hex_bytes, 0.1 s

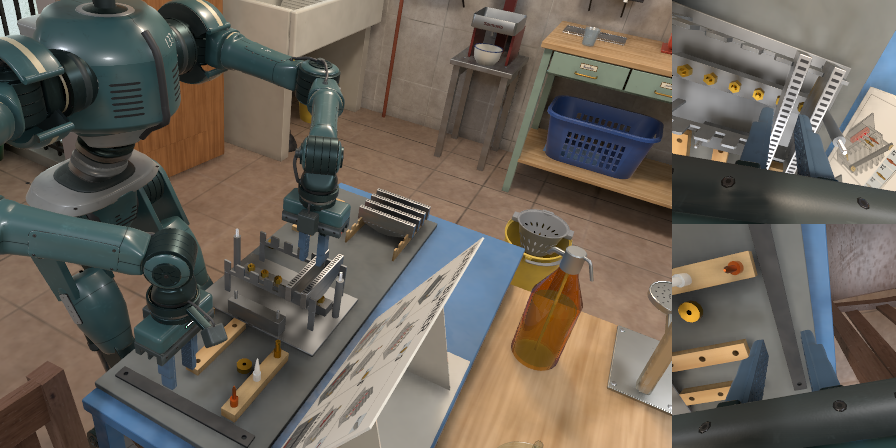R -166 664 571, 0 100 0, -46 0 -89, 34. L 19 632 831, 0 100 0, 92 0 -39, 22. Base. Camera 759, 6 56 83, 100 -10 0

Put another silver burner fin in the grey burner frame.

800800800800800800B1F8A88367ED7FB7FC721CC2800800800
